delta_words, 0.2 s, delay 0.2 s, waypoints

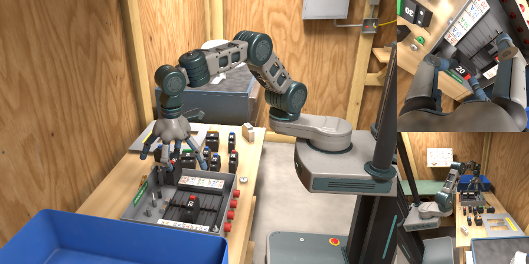R -111 542 836, -7 100 2, -27 0 -96, 38, tips 0 -28 156, 98 0 155, 0 29 157, -97 0 156. Base. Camera 704, -3 47 88, 100 6 0

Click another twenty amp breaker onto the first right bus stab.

R right 2 down 29 away 1 cw 1 close 14t500517492i500500500m500472486r500500500 B500500500
